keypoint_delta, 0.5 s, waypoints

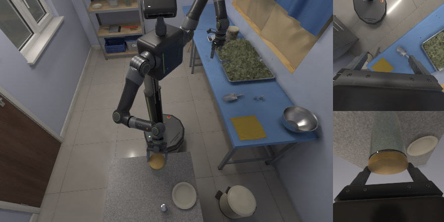R -93 967 350, -8 79 -61, 99 0 -13, 98. L 350 715 1083, 0 100 0, 64 0 77, 110. Camera 1153, -3 80 60, 100 4 0

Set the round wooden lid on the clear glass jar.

R502503500486500503509501496 L500500500499500500499500500
